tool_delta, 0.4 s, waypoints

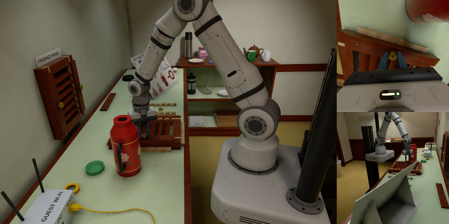R -125 535 863, 0 100 0, -95 0 -31, 25. Base. Camera 1401, -1 44 90, 100 3 0

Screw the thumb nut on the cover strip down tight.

R500500498500500491515 B500500500
